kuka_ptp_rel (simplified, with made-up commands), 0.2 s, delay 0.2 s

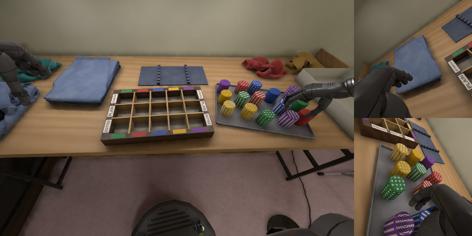R joints 126 99 -107 86 114 -76 -54, 391 -556 95, 0 -1 -100, 77 64 -1, 57, tips 15 11 125, 24 82 126, 6 83 126, -10 40 66, -21 39 60. L joints 99 61 -56 113 74 -97 46, 496 283 237, 0 0 -100, -100 0 0, 96, tips 15 12 123, 21 -106 124, 4 -106 125, -13 -107 122, -28 -104 102. Torso joints 184. Base. Head -11 43. Camera 152 -17 468, 60 -14 -79, -19 -98 3

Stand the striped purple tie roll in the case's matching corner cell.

R: PTP_REL {A1 -0.93, A2 0.06, A3 -1.09, A4 -0.02, A5 0.50, A6 1.77, A7 -0.97}
R: GRIP(57.3)
